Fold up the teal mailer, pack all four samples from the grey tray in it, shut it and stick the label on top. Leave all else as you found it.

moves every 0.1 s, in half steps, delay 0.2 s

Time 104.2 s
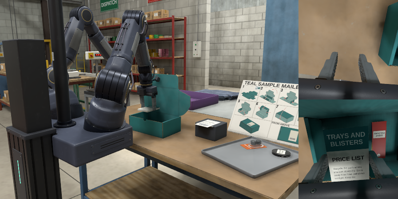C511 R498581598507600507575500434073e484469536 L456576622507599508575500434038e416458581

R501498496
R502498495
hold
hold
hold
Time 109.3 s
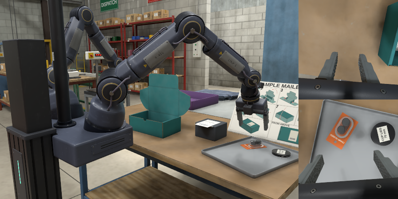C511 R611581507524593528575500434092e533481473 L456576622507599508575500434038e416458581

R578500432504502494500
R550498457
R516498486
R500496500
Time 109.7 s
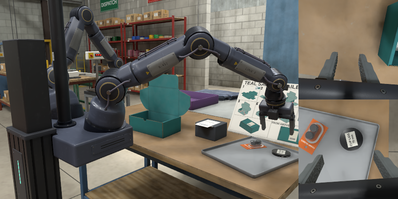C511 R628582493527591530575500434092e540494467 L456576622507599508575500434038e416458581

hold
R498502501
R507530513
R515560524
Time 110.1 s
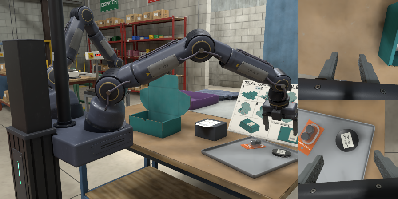C511 R629582492527591530575500434092e541497467 L456576622507599508575500434038e416458581

R517576530
R518574527
R515564524
R514554521
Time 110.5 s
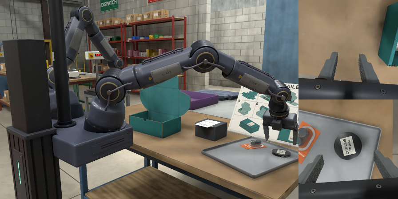C511 R633597498527591530575500434092e547509471 L456576622507599508575500434038e416458581

R510544516
R506532511
R501516504
hold
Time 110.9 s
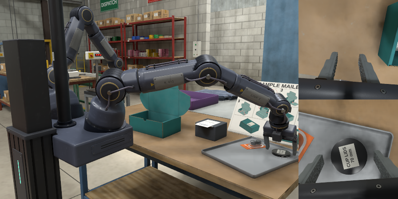C511 R636607501527591530575500434092e549520475 L456576622507599508575500434038e416458581

hold
R498496501500500500460
R498496501500500500460
R498496501500500500460
hold
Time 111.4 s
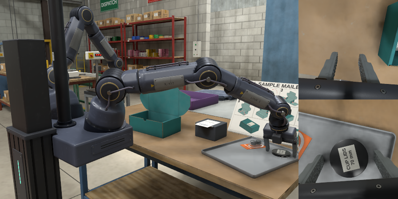C511 R636608501527591530575500434092e549520475 L456576622507599508575500434038e416458581

R497498499502500499460
R497498499502500499490
R496498499500500500490
R496498501500500500490
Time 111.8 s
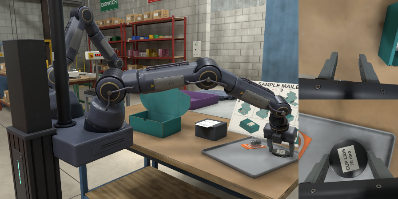C511 R636608502527591531575500434068e549521475 L456576622507599508575500434038e416458581

hold
R498498501
hold
hold
hold
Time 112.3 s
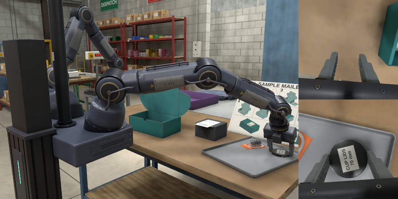C511 R636608502527591531575500434068e549520475 L456576622507599508575500434038e416458581

hold
R490470491
R481440481
R475410473
R469404473
R458402479
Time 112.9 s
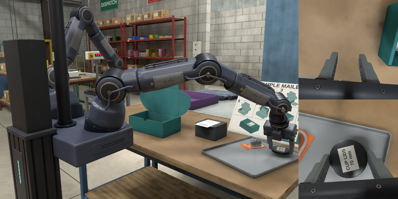C511 R635602500528591531575500434068e548514472 L456576622507599508575500434038e416458581

R443410488
R421438511
R403472530
R395492544
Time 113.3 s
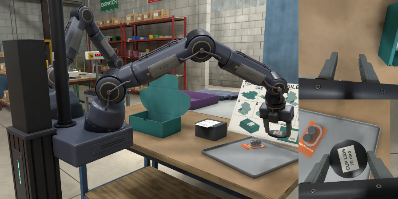C511 R626582495528591531575500434068e540494467 L456576622507599508575500434038e416458581

R395496546
R396500548
R396500548
R395500550
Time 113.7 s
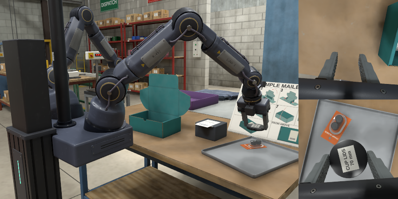C511 R606579503528591531575500434068e529478467 L456576622507599508575500434038e416458581

R399498551
R400500554
R404500557
R404500559
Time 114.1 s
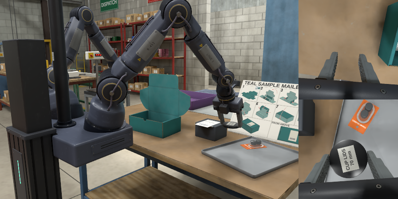C511 R581579514528591531575500434068e519466472 L456576622507599508575500434038e416458581

R403500562
R406500565
R411500567
R413500571
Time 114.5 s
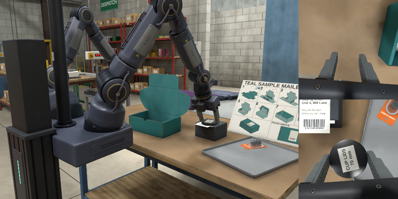C511 R564580526528591531575500434068e514462479 L456576622507599508575500434038e416458581

R414500575
R417498578500498500500
R417500583
R419500584
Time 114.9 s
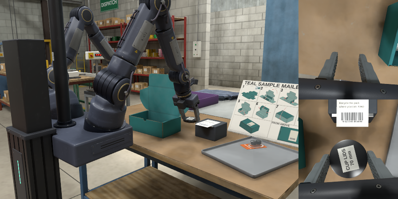C511 R545580540527591531575500433068e504457495 L456576622507599508575500434038e416458581

R424500584
R427498587
R429500587
R430500589
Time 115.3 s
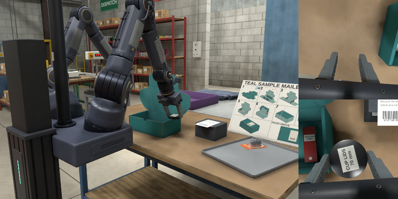C511 R527581560527591531575500434068e485457517 L456576622507599508575500434038e416458581

R432500590
R432500590
R433500592
R436500589
